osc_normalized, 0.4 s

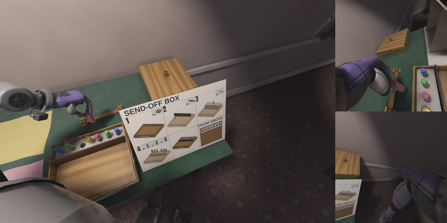R 447 -208 1255, 1 1 -100, 100 0 1, 96, tips 15 -12 123, 21 106 124, 4 106 125, -13 107 122. L 295 448 938, 0 0 -100, -97 23 0, 10, tips 15 -34 124, 23 -60 125, 6 -57 125, -10 -43 56. Base. Head 18 55. Camera 108 22 1391, 54 18 -82, 31 -95 0

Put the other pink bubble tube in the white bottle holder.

[0.000, 0.000, 0.000, 0.000, 0.000, 0.000, -1.00, 0.000, 0.000, 0.000, 0.000, 0.000, 0.000, 0.000, 0.000, 0.000, 0.000, 0.000, 0.000, -0.343, 0.149, -0.008, -0.003, -0.001, 0.388, 1.00, 0.000, 0.000, 0.000, 0.000, 0.000, 0.000, 0.000, 0.000, 0.000, 0.000, 0.000, 0.000, 0.000, 0.000, 0.000, 0.000, 0.000]
